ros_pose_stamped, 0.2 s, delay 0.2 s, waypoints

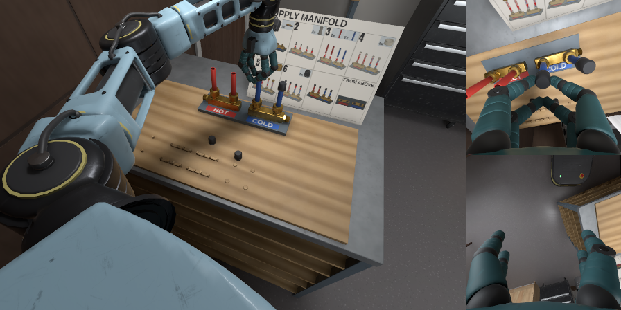R 447 -320 360, 0 0 -100, 0 100 0, 112, tips 19 -66 131, 19 66 131, -19 66 131, -19 -66 131. L 564 396 184, 0 0 -100, 12 -99 0, 16, tips 18 16 131, 19 -17 131, -19 -6 127, -19 5 127. Base. Head 44 53. Camera 108 52 564, 43 42 -80, 69 -72 0
right_pose: {position: {x: 0.4466, y: -0.3201, z: 0.3602}, orientation: {x: 0.000, y: -1.000, z: 0.001, w: 0.001}}
right_gripper: {position: 0.1117}
right_thumb: {thumb_x: 0.0186, thumb_y: -0.0659, thumb_z: 0.1311}
right_index: {index_x: 0.0186, index_y: 0.0658, index_z: 0.1312}
right_middle: {middle_x: -0.0186, middle_y: 0.0658, middle_z: 0.1312}
right_ring: {ring_x: -0.0186, ring_y: -0.0658, ring_z: 0.1312}
left_pose: {position: {x: 0.5638, y: 0.3957, z: 0.1841}, orientation: {x: 0.998, y: 0.058, z: -0.001, w: 0.001}}
left_gripper: {position: 0.0164}
left_thumb: {thumb_x: 0.0182, thumb_y: 0.0155, thumb_z: 0.1305}
left_index: {index_x: 0.0186, index_y: -0.0171, index_z: 0.1309}
left_middle: {middle_x: -0.0186, middle_y: -0.0056, middle_z: 0.1268}
left_ring: {ring_x: -0.0186, ring_y: 0.0050, ring_z: 0.1271}
base: {forward: 0.0000, left: 0.0000, turn_left: 0.000}
head: {pan: 0.763, tilt: 0.922}

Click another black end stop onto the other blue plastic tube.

right_pose: {position: {x: 0.4472, y: -0.3206, z: 0.3598}, orientation: {x: 0.000, y: -1.000, z: 0.000, w: 0.001}}
right_thumb: {thumb_x: 0.0186, thumb_y: -0.0658, thumb_z: 0.1312}
right_index: {index_x: 0.0186, index_y: 0.0657, index_z: 0.1312}
right_middle: {middle_x: -0.0186, middle_y: 0.0657, middle_z: 0.1312}
right_ring: {ring_x: -0.0186, ring_y: -0.0657, ring_z: 0.1312}
left_pose: {position: {x: 0.5638, y: 0.3960, z: 0.1706}, orientation: {x: 0.998, y: 0.057, z: 0.000, w: 0.000}}
left_gripper: {position: 0.0016}
left_thumb: {thumb_x: 0.0183, thumb_y: -0.0034, thumb_z: 0.1223}
left_index: {index_x: 0.0186, index_y: 0.0122, index_z: 0.1155}
left_middle: {middle_x: -0.0186, middle_y: 0.0103, middle_z: 0.1179}
left_ring: {ring_x: -0.0186, ring_y: -0.0112, ring_z: 0.1180}
base: {forward: 0.0001, left: 0.0004, turn_left: 0.000}
head: {pan: 0.757, tilt: 0.921}
